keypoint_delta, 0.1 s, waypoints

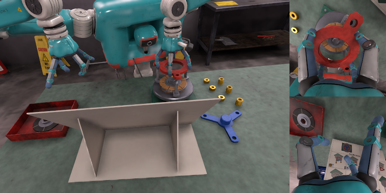R -266 266 465, 0 100 0, 88 0 -48, 53, tips 0 -33 113, 92 0 112, 0 33 114, -96 0 108. L 83 327 570, 0 100 1, -23 1 -97, 111, tips 0 58 125, 70 0 124, 0 -66 124, -54 0 123. Base. Camera 490, -6 64 76, 100 9 0

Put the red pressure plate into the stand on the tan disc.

R500500500496499501503500497t500500500i504500496m500501500r501500500 L500498500502500514496500485t500487501i471500505m500526503r527500498 B500500500
